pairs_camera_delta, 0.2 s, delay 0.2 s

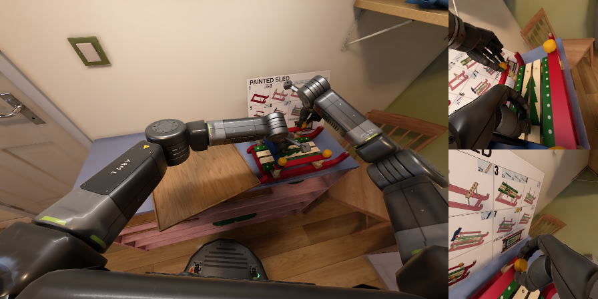R 353 -117 669, 0 64 77, 79 -47 39, 26, tips 14 25 124, 24 65 126, 6 67 126, -10 41 57, -22 41 52. L 237 8 640, 0 63 78, -72 54 -44, 16, tips 15 -32 124, 24 -63 125, 6 -63 125, -10 -40 66, -21 -39 60. Base. Head 3 49. Camera 581, 0 -63 -78

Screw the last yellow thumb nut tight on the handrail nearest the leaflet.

R: position x=+0 y=+0 z=+0 rotation rx=+0.1 ry=-31.8 rz=-38.6 grip=+8 thumb thumb_x=+1 thumb_y=-3 thumb_z=+0 index index_x=+0 index_y=+7 index_z=-1 middle middle_x=+0 middle_y=+4 middle_z=-1 ring ring_x=+0 ring_y=-2 ring_z=+6 little little_x=+0 little_y=-2 little_z=+3 | L: position x=-3 y=+12 z=+13 rotation rx=+0.1 ry=-0.3 rz=+0.0 grip=+7 thumb thumb_x=+3 thumb_y=+6 thumb_z=+2 index index_x=+0 index_y=-1 index_z=+0 ring ring_x=+0 ring_y=+0 ring_z=-1 little little_x=+0 little_y=+0 little_z=-1 | base forward=+0 left=+0 turn_left=+0.0
